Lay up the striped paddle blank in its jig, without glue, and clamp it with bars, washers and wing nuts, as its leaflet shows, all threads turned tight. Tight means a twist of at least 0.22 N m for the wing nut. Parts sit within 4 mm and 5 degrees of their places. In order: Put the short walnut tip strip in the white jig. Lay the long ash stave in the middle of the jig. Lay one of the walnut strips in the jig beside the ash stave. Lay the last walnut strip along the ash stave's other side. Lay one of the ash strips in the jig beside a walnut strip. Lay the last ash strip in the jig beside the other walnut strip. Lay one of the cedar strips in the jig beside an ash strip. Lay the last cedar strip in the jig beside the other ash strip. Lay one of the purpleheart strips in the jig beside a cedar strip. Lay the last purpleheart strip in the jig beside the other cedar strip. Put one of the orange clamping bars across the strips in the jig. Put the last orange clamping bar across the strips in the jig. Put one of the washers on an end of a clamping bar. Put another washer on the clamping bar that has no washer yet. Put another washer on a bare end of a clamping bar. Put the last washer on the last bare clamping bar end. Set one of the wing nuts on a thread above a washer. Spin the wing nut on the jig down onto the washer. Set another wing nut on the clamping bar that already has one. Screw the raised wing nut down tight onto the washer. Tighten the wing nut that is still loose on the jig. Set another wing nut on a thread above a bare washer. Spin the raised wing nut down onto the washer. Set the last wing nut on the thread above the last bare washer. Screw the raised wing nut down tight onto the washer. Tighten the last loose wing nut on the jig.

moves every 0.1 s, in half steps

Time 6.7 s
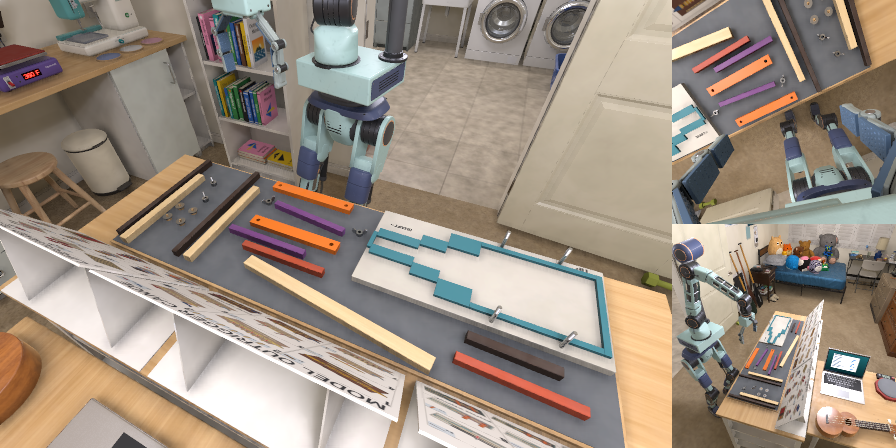C544 R452565428500600500419500559138e488461500

hold
B500501501
B501505503
B501510505
B501516508
B502521510
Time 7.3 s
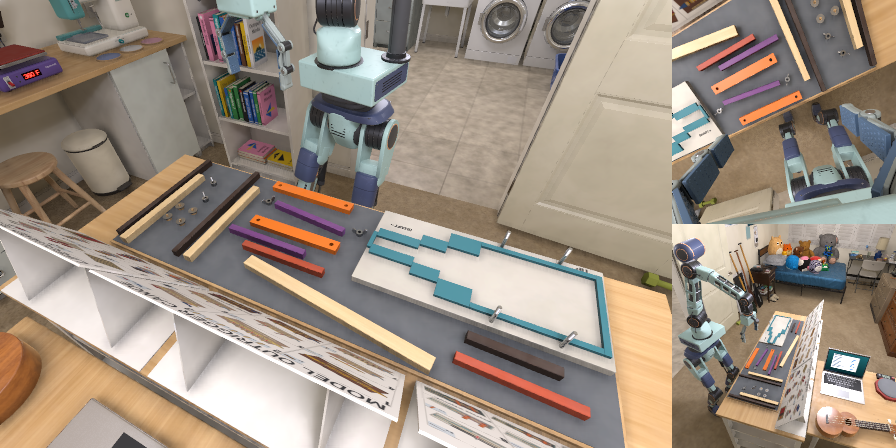C544 R456565424500600500418500558138e491461497

B502525512
B503528514
B503531516
B503534518
B503536518
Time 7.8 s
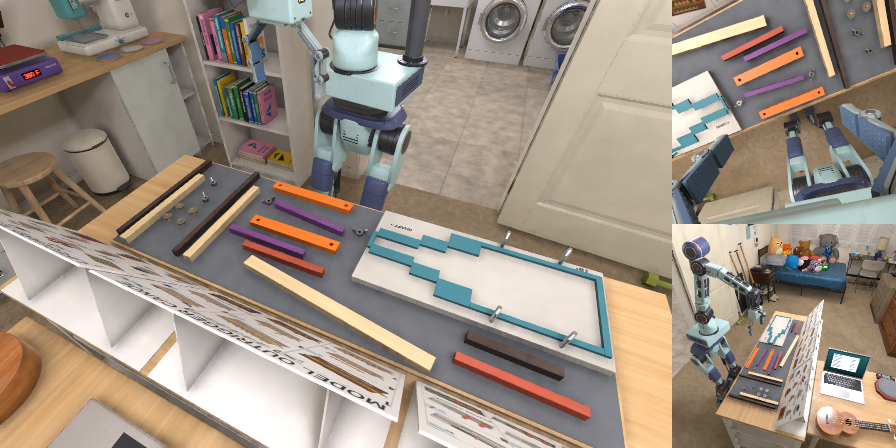C544 R474565412500600500415500553138e505461487

B503537518
B503537519
B503536519
B503535518
B503534517
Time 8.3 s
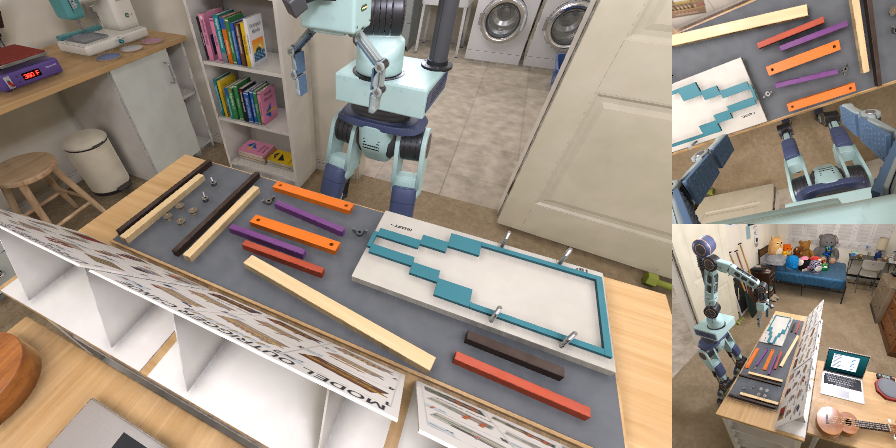C544 R497565398500600500412500547138e523461475

B503531515
B502527514
B502523512
B502519510
B502514507
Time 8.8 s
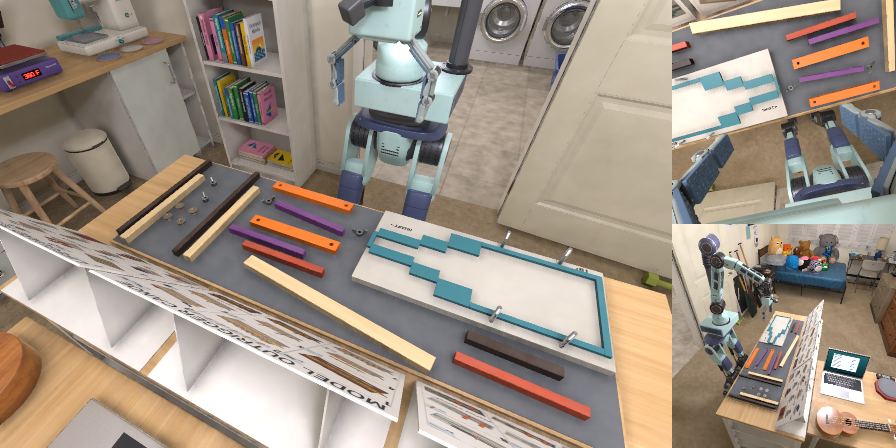C544 R514565388500600500410499543138e536461466

B501509505
B500504502
hold
hold
hold
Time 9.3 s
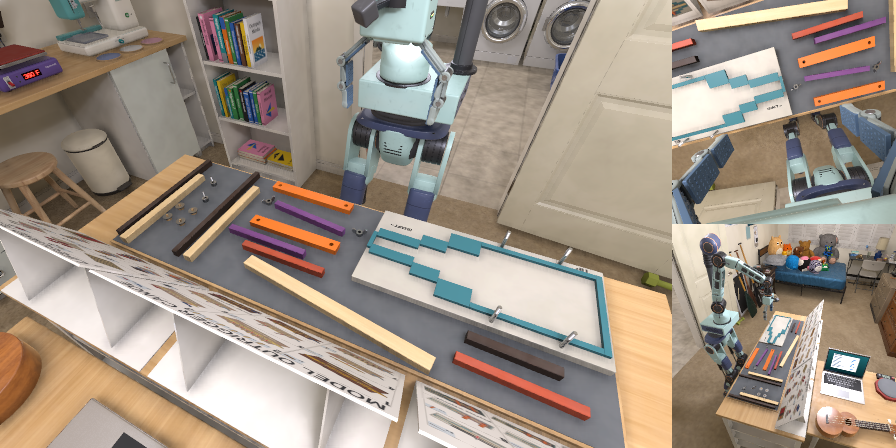C544 R517565387500600500409500542138e538461465

hold
E499500
E486501
E460502
E431503
E416503
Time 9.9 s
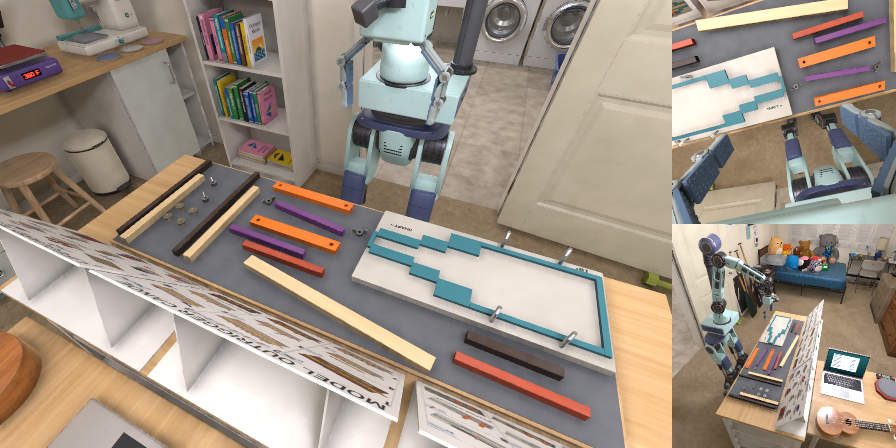C544 R517565387500600500409500542138e538461465

E424503
E451502
hold
hold
hold
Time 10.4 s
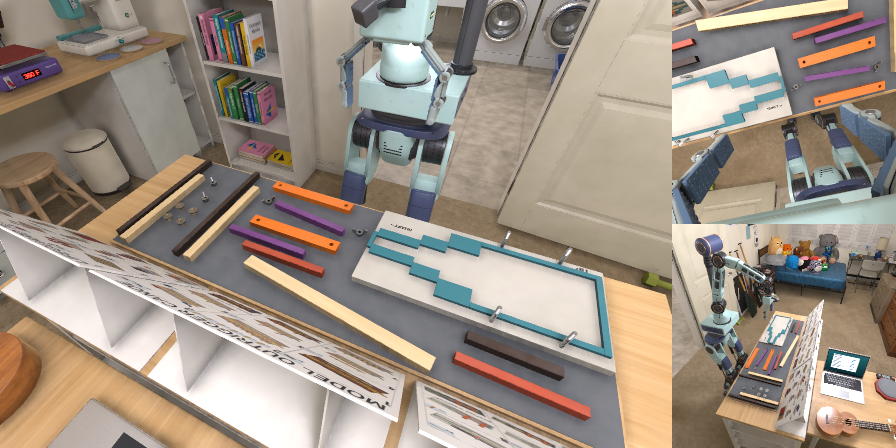C544 R517565387500600500409500542138e538461465

hold
hold
hold
R513492485500502500460
R527484468500506500460
R546486443500520500460
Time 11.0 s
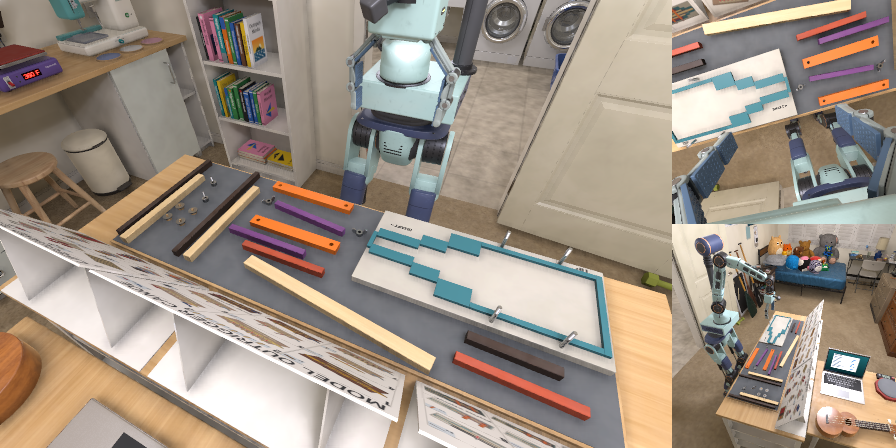C544 R521562382500600500411500546124e539462464

R558494425500536500460
R567498416500548500460
R569500415500556500460
R568500418499560498460
R567502416497560499462
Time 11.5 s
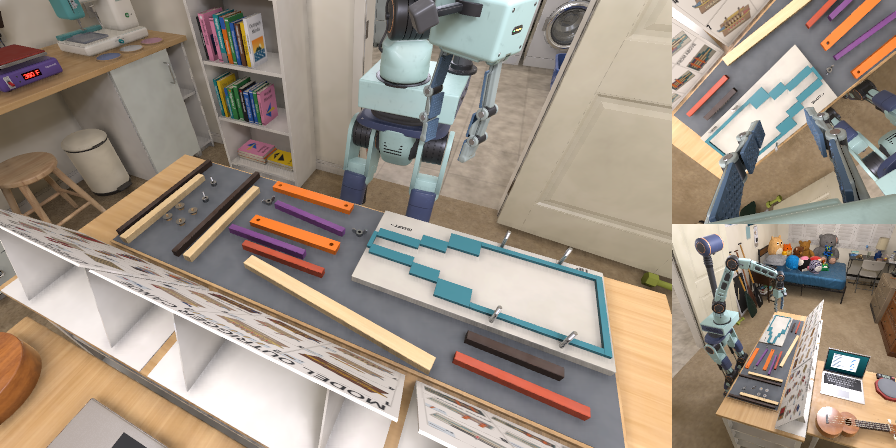C544 R539562360500600501443499582052e543468446

R567502416497560499500
R567500416499560498500
R565500417500560500500
R565502417498560501500
R567504416497560499500
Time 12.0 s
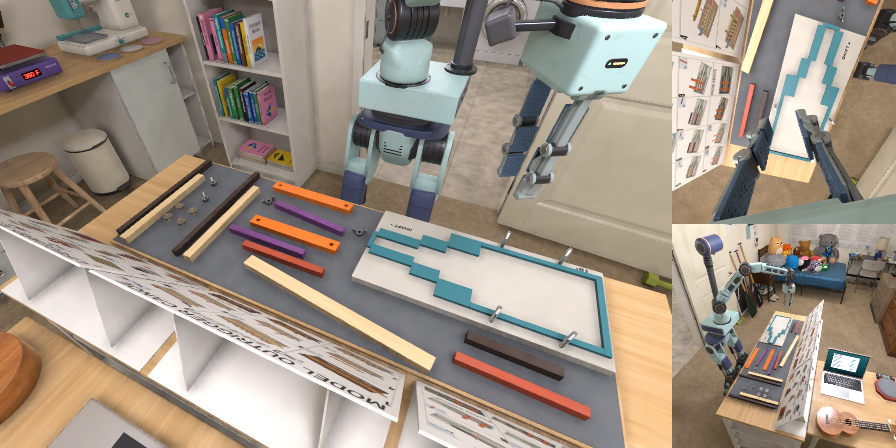C544 R557562337500600501496499600036e553482426

R567506416497560499500
R559516422498560501500
R556528430497560499500
R547550441497544499500
R537574452499520498500
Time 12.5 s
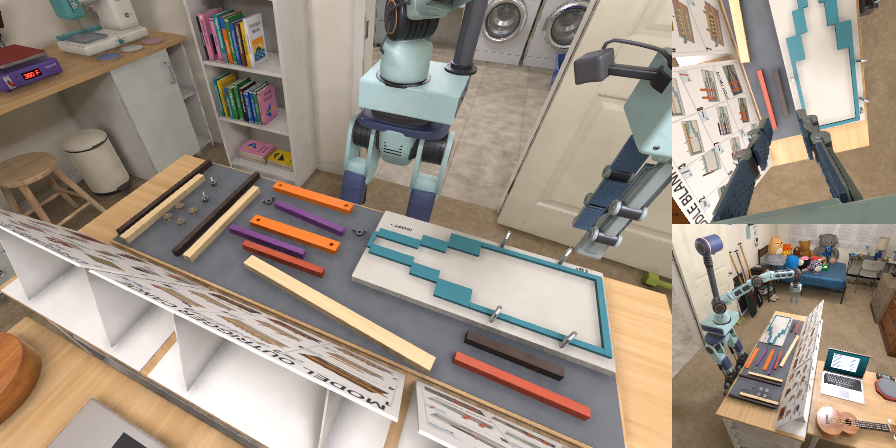C544 R572570319499600501542499591036e559509406

R521594468499506498500
R509604485
R503604497
R499606498
R499606498
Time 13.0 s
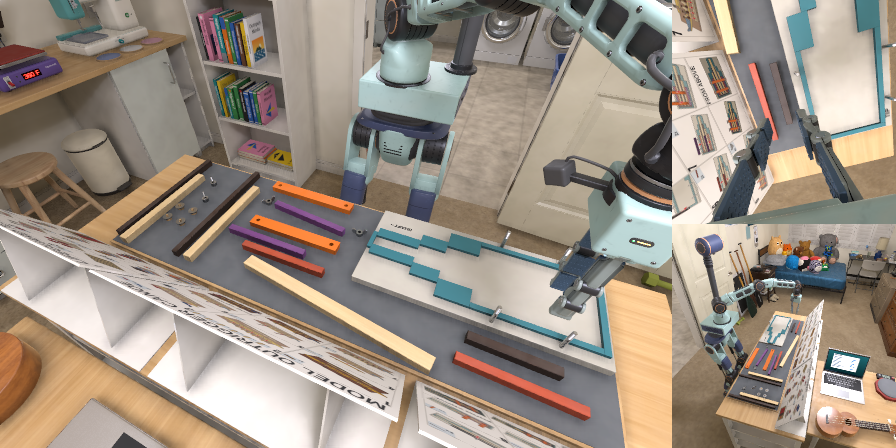C544 R574598316500600501543499590036e562519402

R500606500
R500606500
R499604498
R500594500
R500574500
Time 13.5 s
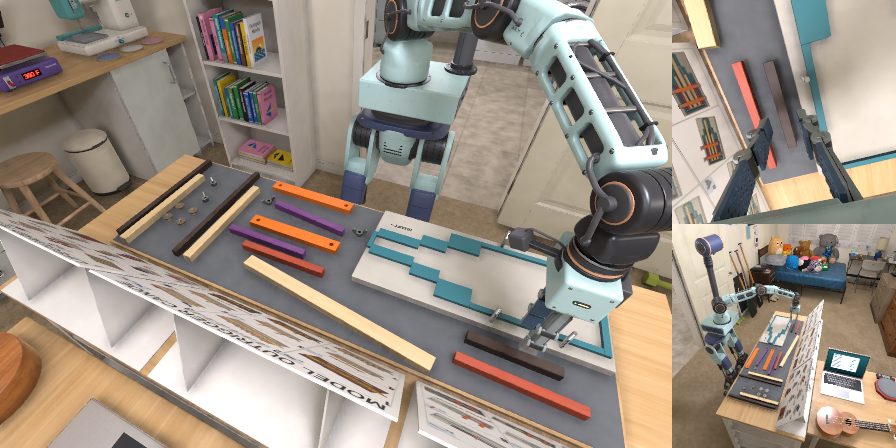C544 R574626316500600501543499590036e563530399

R500552500
R499530498
R499516498
hold
hold
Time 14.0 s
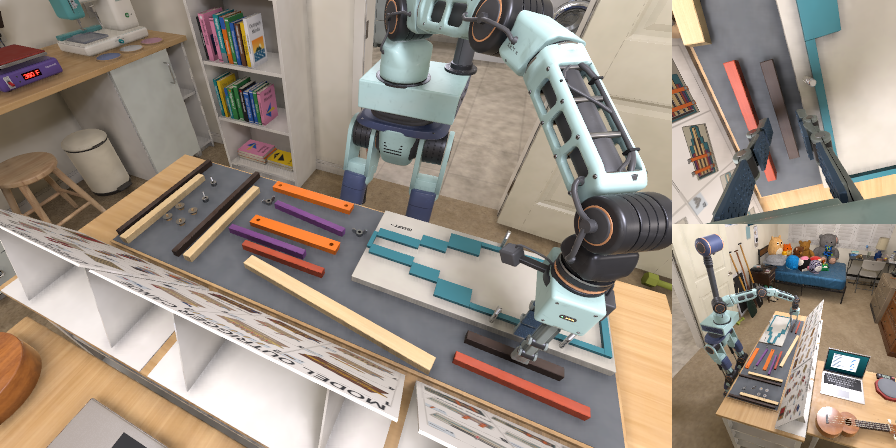C544 R574632316500600500543500590036e563534398

hold
R497512499498500501489
R497524497
R497530497501500502500
R499528498
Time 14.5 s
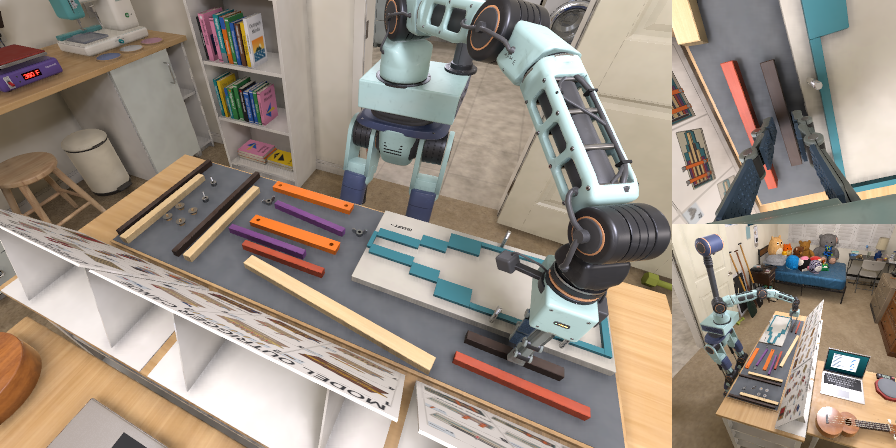C544 R573636315499600500543500590025e563537398

R498522501
R500514500
hold
R500504500
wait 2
R500500500500500500475
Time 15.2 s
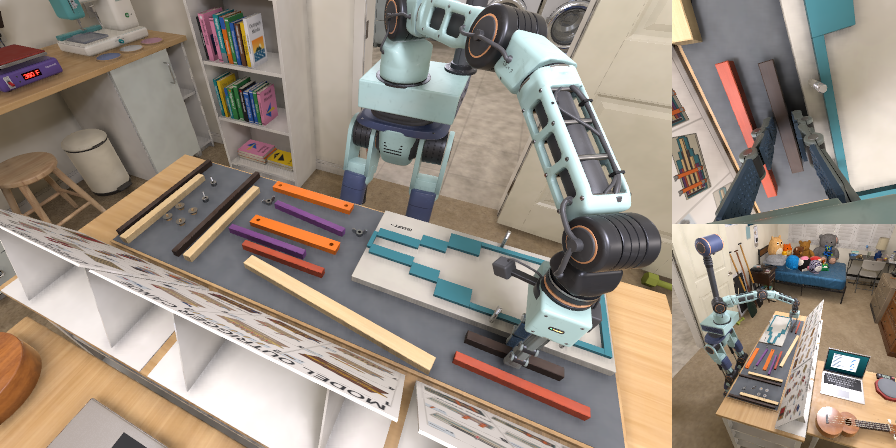C544 R573639315499600500543500590025e563540397

hold
hold
hold
hold
hold
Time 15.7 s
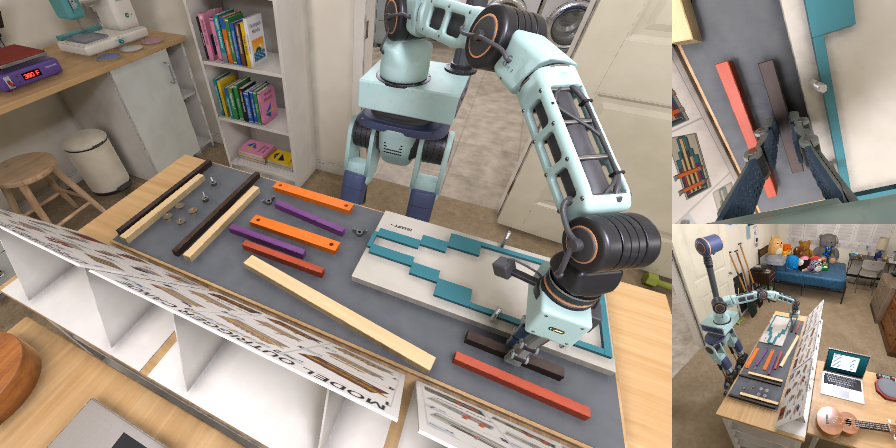C544 R573639315499600500543500590017e563540397

R500486500
R500462500
R503432501
R508408503
R517412508500490500500
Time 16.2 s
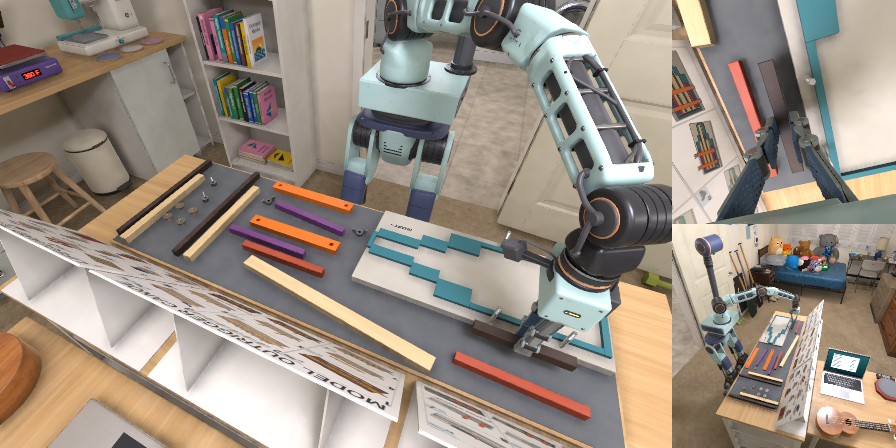C544 R574626316500600500543500590016e564530399

R528442513500470500500
R539472517501454502500
R545490521501448502500
R550496523500446500500
R551500525502446499500
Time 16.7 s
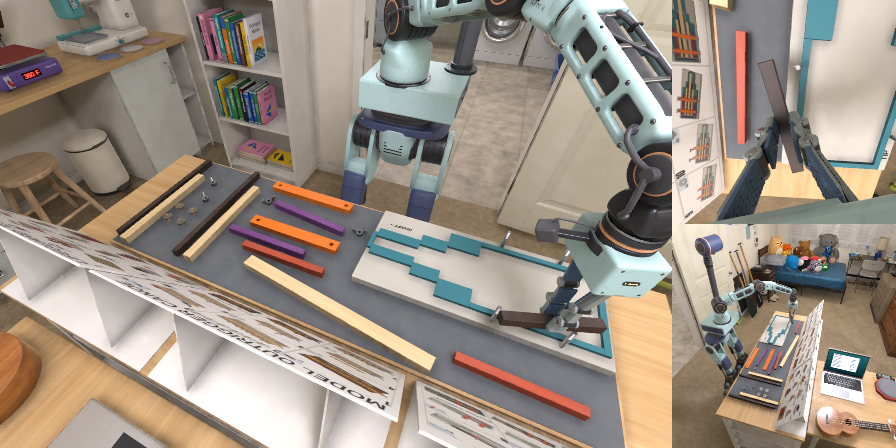C544 R584618320499600499504501600016e568521403

R550498523502446499500
R553500524500446500500
R553500524500446500500
R553500524500446500500
R550500523500446500500
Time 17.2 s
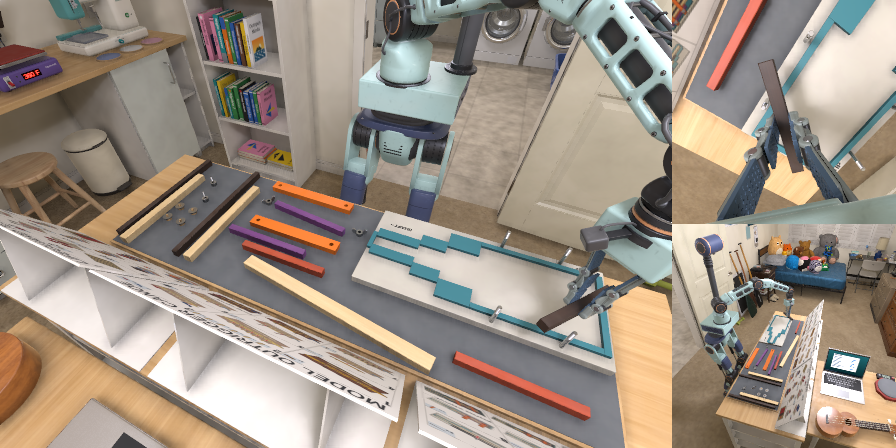C544 R598618327500600500454500589016e573519406

R550500523500448500500
R553500524502446499500
R553502524500446500500
R548510524500448500500
R546518523500452500500
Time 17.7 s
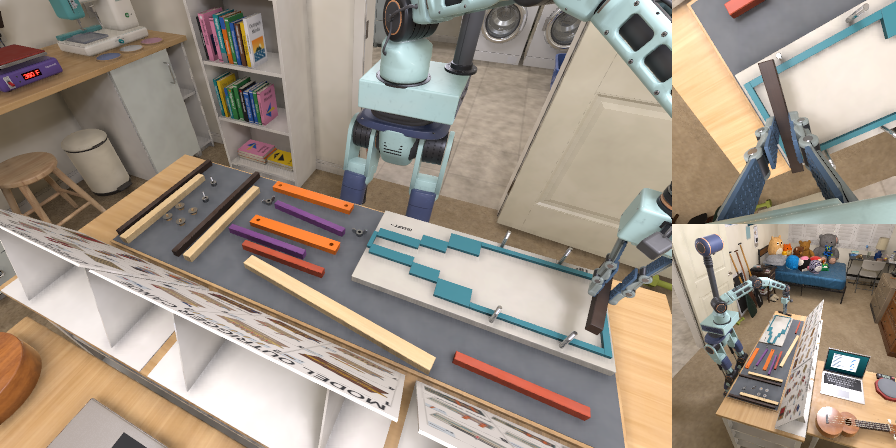C544 R612619333499600500417500556016e578518408

R538536515500464500500
R524554509500484500500
R511558506
R503540503
R501520502
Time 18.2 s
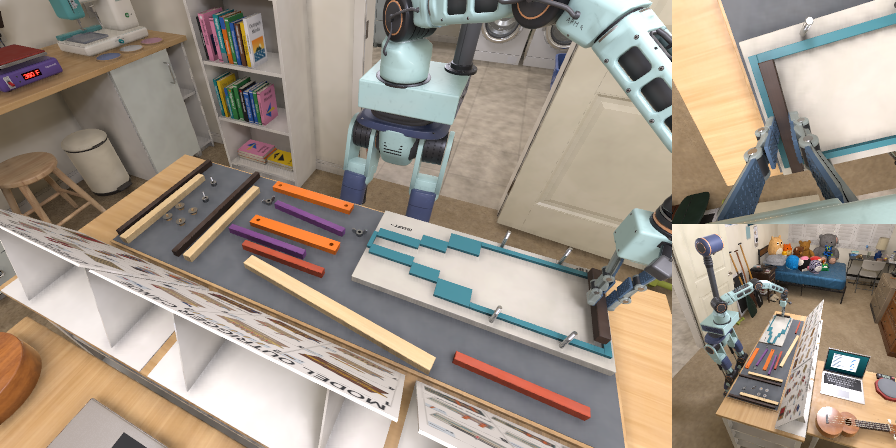C544 R618630336499600500409499542016e581525407

hold
R500502500
hold
hold
R499502498
R501504497
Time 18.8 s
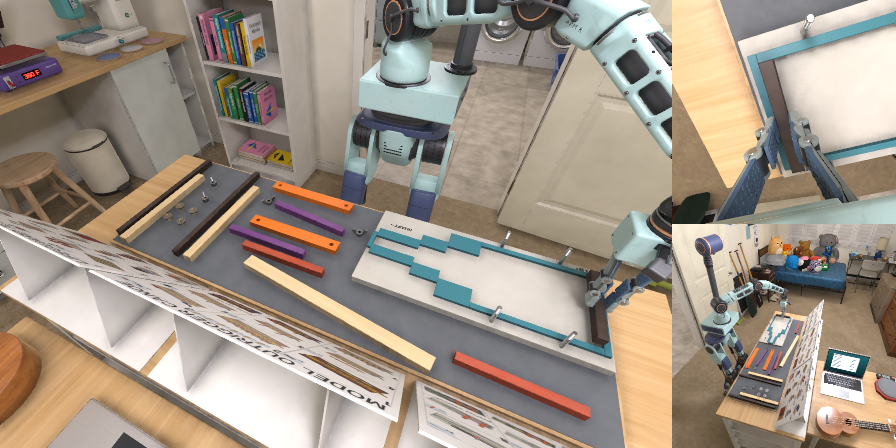C544 R618631336499600500409500542016e581526407

R502506499
R502506499
R502506499
R502506499
R502508499
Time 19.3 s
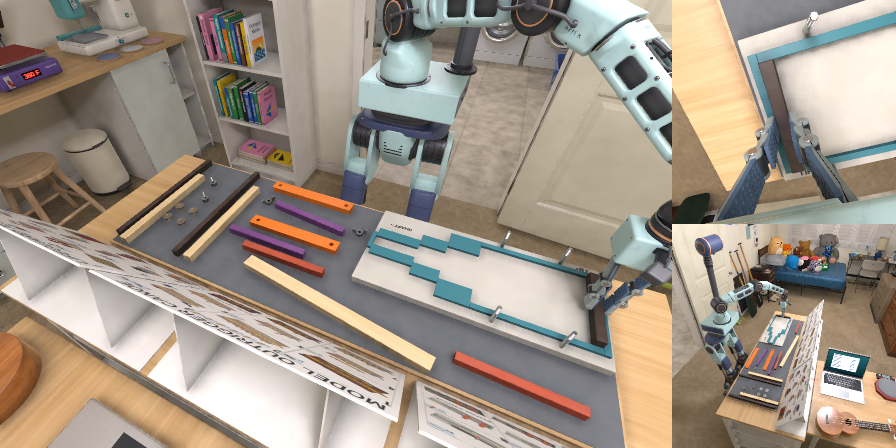C544 R618633335499600500409500542016e581528407

R502508499
hold
hold
hold
R500500500500500500519
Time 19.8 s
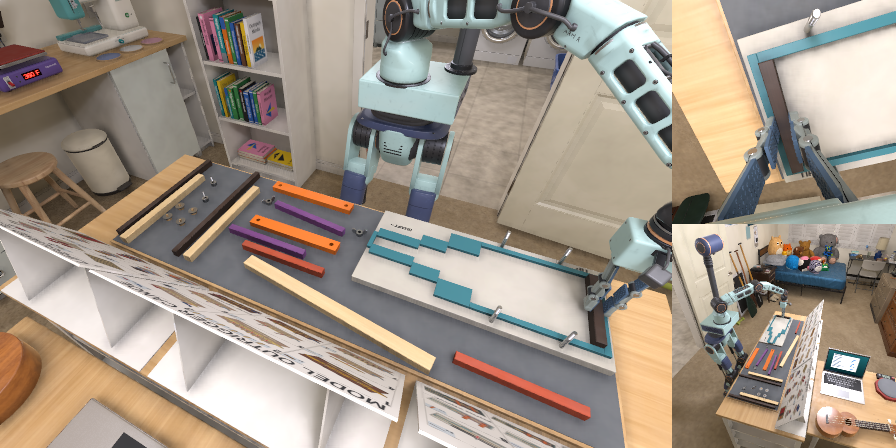C544 R619634335499600500409500542017e581529407

hold
hold
hold
hold
hold
R500488500
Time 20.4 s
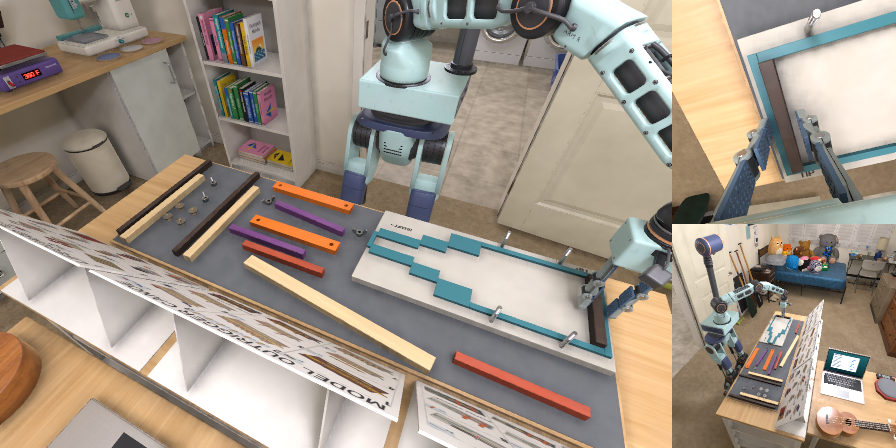C544 R619634335499600500409500542036e581529407

R500464500
R489438501500498500500
R470418501500496500500
R444420502500486500500
R419442502500470500500
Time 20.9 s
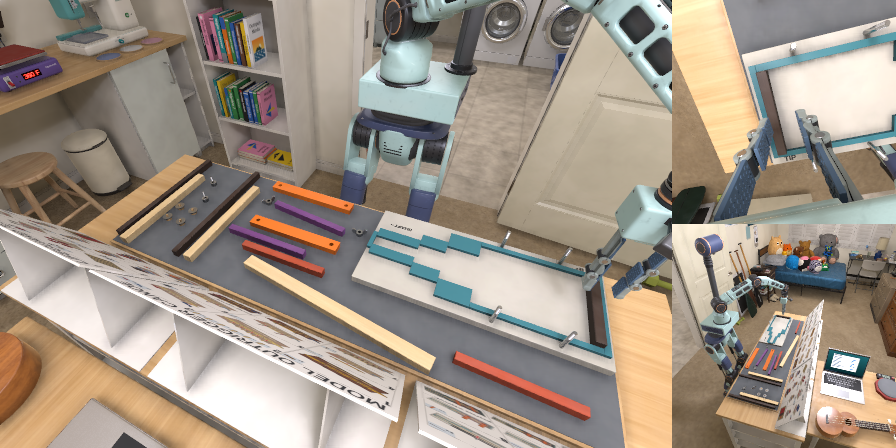C544 R610617336500600499406500534036e577515409

R402470503503460501500
R393488503503458501500
R393498503501462502500
R393500503501462502500
R392500504501462502500
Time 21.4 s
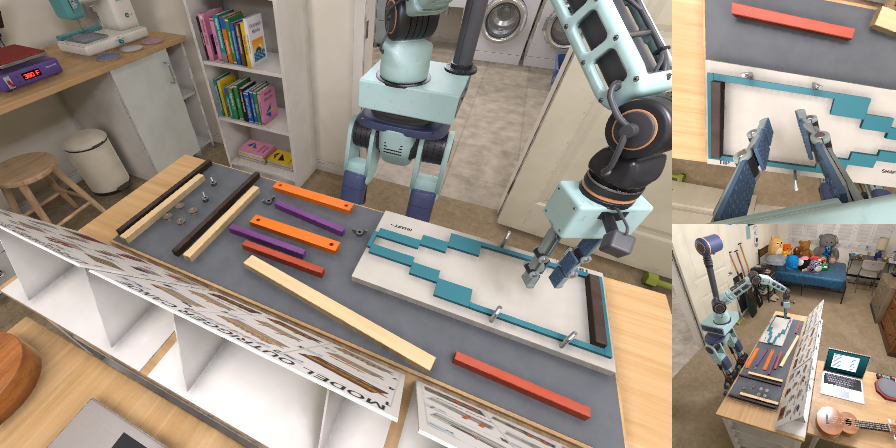C544 R582614337499600499400499497036e559502410

R392500504500464500500
R390500505500462500500
R392500504503462501500
R393500501501464502500
R392500504500462500500
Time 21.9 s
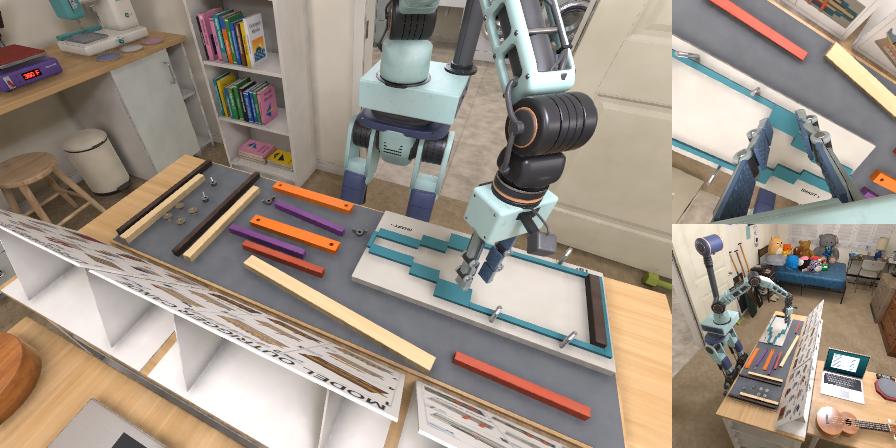C544 R552614338500600499407499463036e541497411

R392500506500462500500
R391500502501462502500
R393500501501464502500
R393500503500464500500
R392500504500464500500
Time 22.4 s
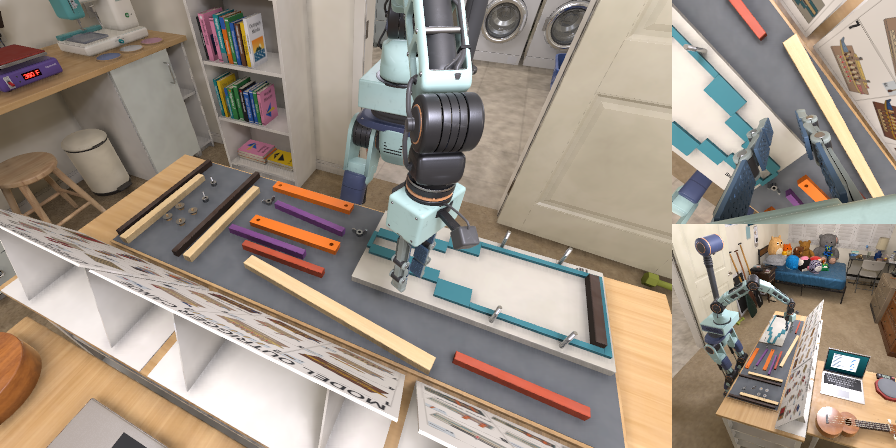C544 R523614339500600500426500433036e524497413

R392500504500466500500
R392500504501468502500
R392502504501470502500
R402504503500478500500
R418506503500488500500
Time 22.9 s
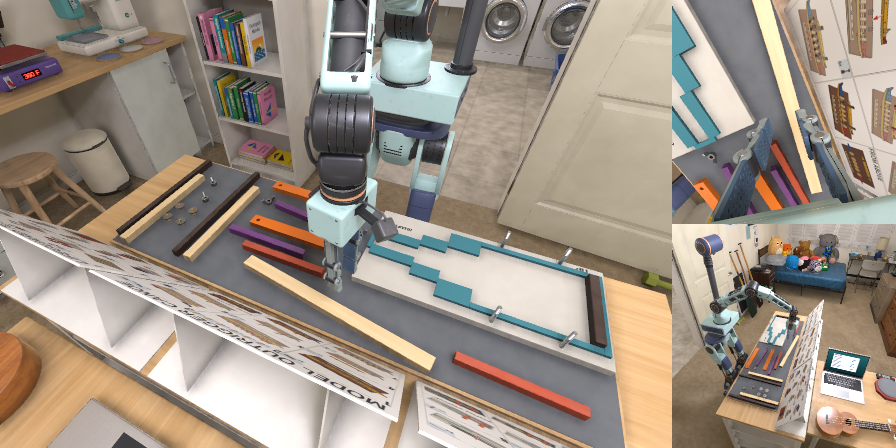C544 R495615340500600500445500417036e508502416

R447510500
R476518500501498502500
R494516501
R502508499
hold
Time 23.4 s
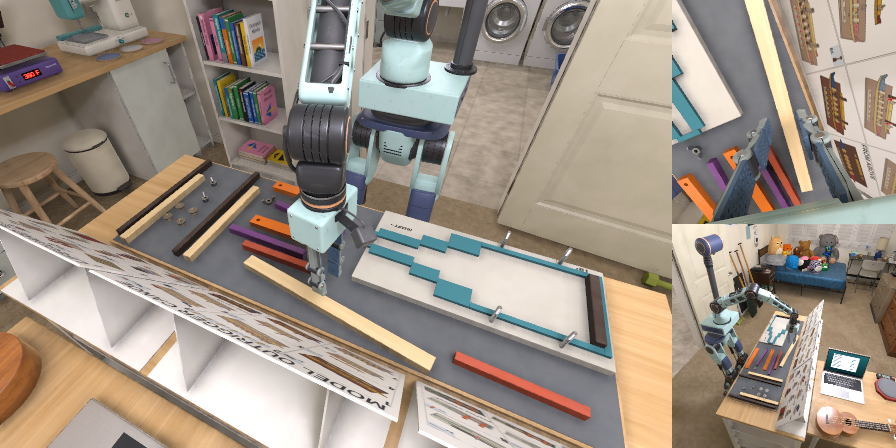C544 R490618340500600501446500416036e504505415

R500500500
hold
hold
R501520502
R501544502
R498570501
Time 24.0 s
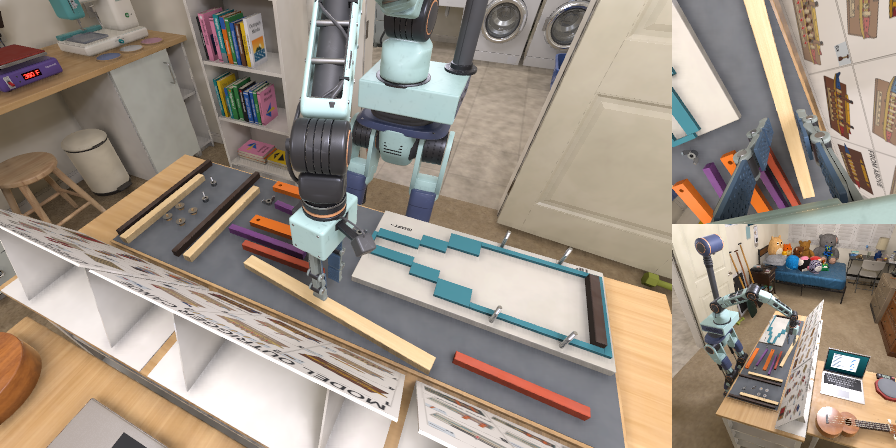C544 R490624340499600501446500416036e504507414

R498582501
R500574500
R500558500
R500536500
R500520500
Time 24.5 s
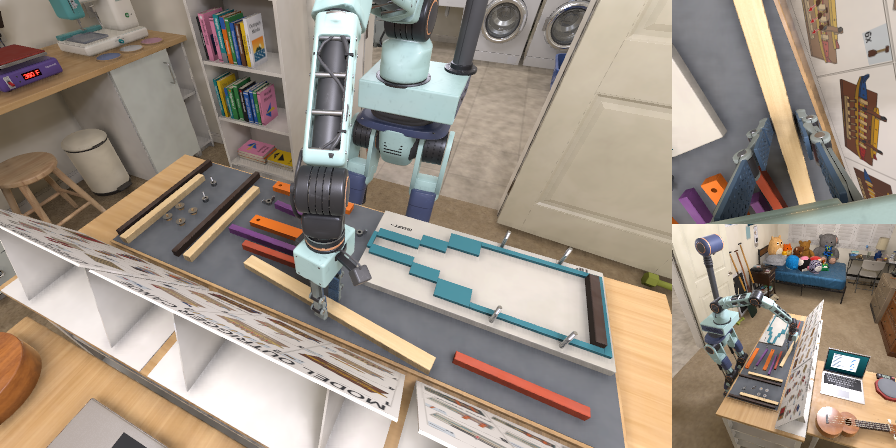C544 R490640340500600501446500416036e503517409

R500508500
hold
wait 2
R500500500500500500464
hold
hold
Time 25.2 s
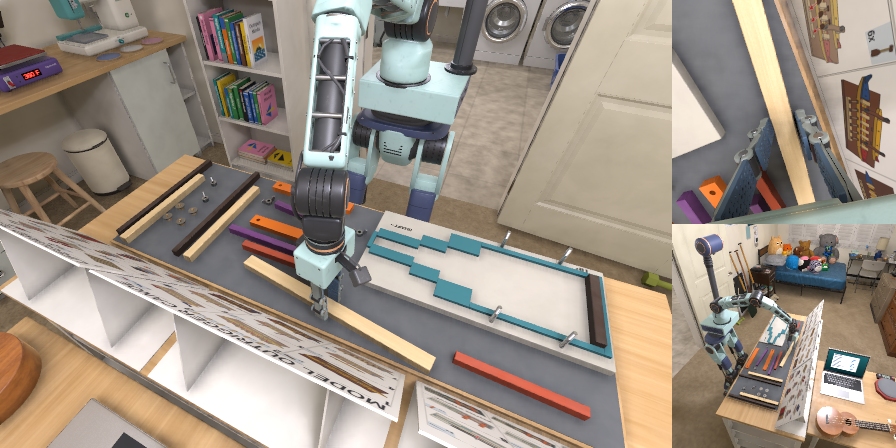C544 R490640340499600501446500416029e503518409

hold
hold
hold
R503496501
R503478503
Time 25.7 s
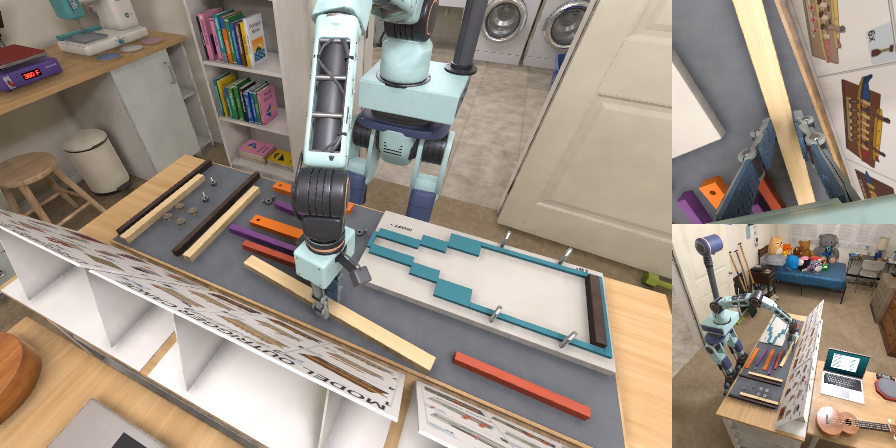C544 R490640341499600501446500416027e503517409

R510454508
R530440528
R553442548
R570462560
R578482568
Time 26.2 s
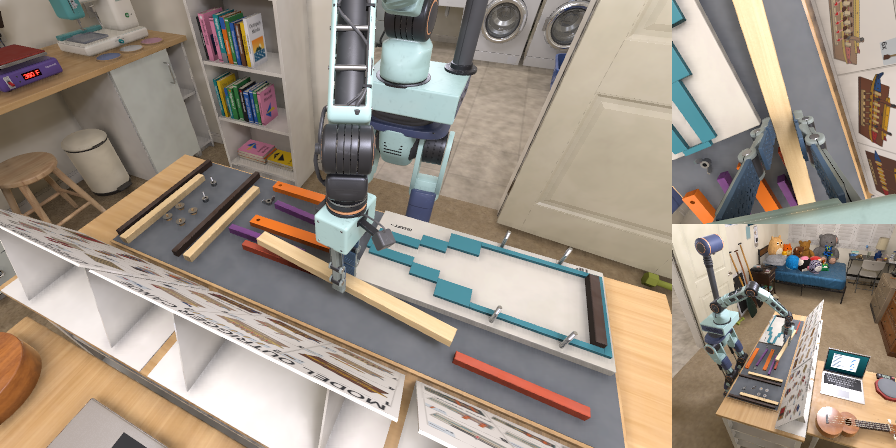C544 R500628350499600500446499416027e508501416

R580496573
R581498570
R586498562
R593498548
R601500528502494499500
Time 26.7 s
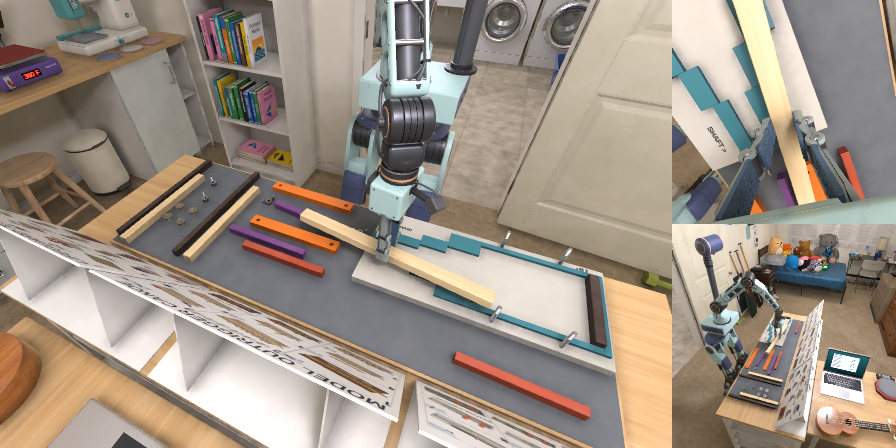C544 R523627366499600500446499416027e520489421

R607500508502488499500
R605500489503486501500
R605500475501488502500
R604502472500490500500
R600504473500490500500
